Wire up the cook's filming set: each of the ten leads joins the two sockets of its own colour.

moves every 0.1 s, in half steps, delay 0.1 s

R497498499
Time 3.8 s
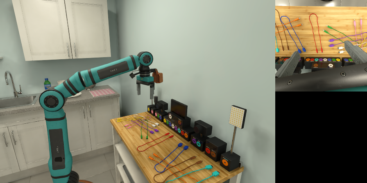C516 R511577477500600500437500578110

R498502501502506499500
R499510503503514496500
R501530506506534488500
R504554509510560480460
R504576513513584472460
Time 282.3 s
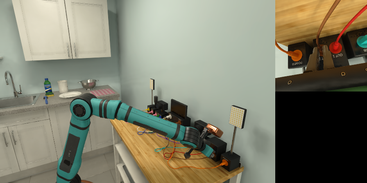C516 R600649429566569531458500591011

hold
hold
hold
R498498501
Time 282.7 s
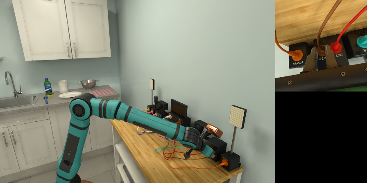C516 R599649428566569531458500591019

hold
hold
R498496501
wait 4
R500498500
R501498502
hold
R498496501
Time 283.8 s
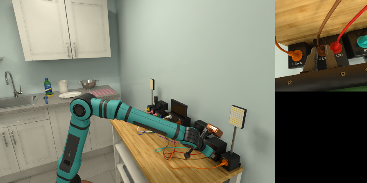C516 R600649428566569531458500591019

hold
hold
R489476496
R483454493
R472426489
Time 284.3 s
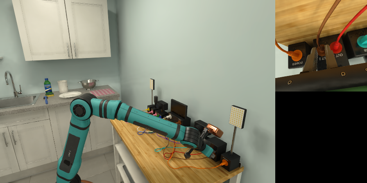C516 R600648428566569531458500591019

R466412485500498500531
R457414481499500503500
R448422474498500505500
R427426464497500508500
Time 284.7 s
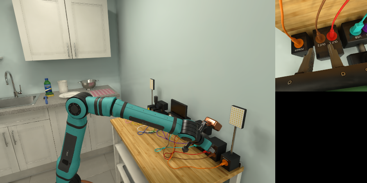C516 R595636426565569531457500590045

R407420454494500510500
R389414445493500512500
R380408440491500513500
R377408439492500515500
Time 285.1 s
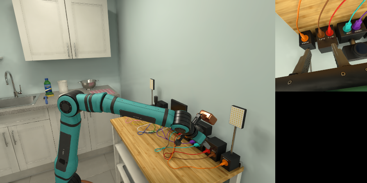C516 R582624420562573529458500591050

R377408439492500515500
R381412442494500514500
R392418446494500514500
R416438459
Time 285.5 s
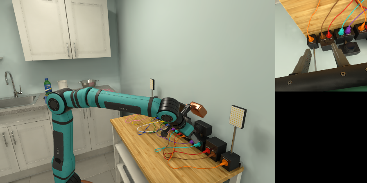C516 R562610411556579526458500591050

R445460473
R472478487497500504500
hold
R493494499
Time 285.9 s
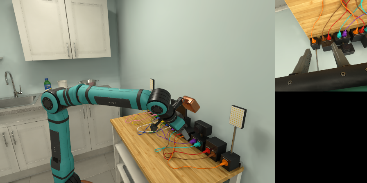C516 R552602406552582525458500591050

hold
hold
hold
hold
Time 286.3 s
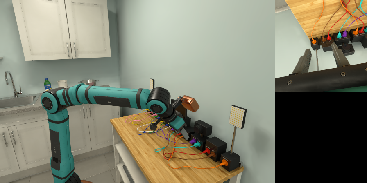C516 R551602405552582524458500591050

hold
hold
hold
hold
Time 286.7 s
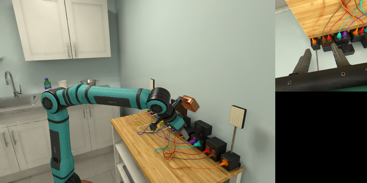C516 R551602405552582524458500591050

done
